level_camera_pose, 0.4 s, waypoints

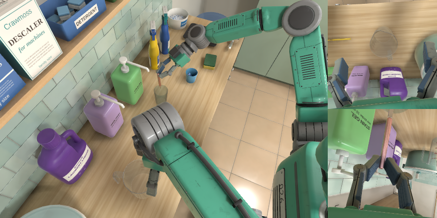R -13 667 618, -72 59 -37, 46 1 -89, 10. L -10 545 176, 0 100 0, -26 0 -96, 116. Camera 882, 0 84 55, 100 0 0
R497667405428559463546501411010 L497636294500600500474500404116

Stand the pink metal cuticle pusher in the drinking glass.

R497678404428558463546500411000
